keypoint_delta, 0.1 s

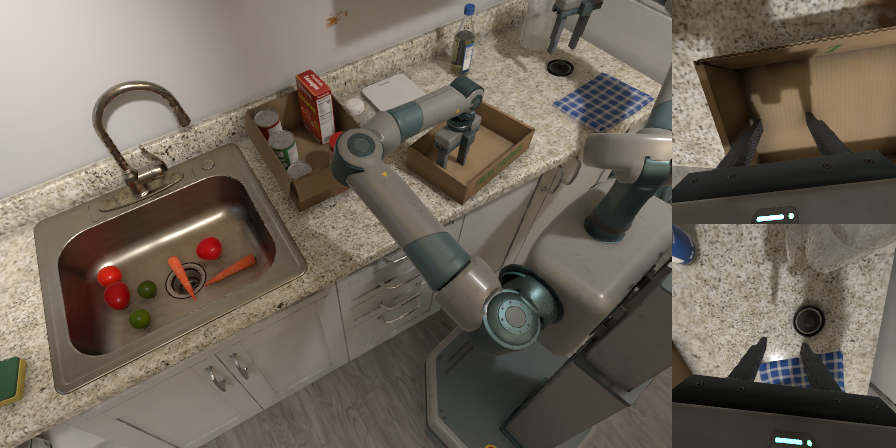R 640 841 1256, -1 100 -1, 96 1 28, 63. L 251 949 868, 0 100 0, 75 0 66, 80. Base. Camera 1113, -7 81 59, 100 8 0

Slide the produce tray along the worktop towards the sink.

R539501545497502510510499494 L449507466508500496491500504 B500500500
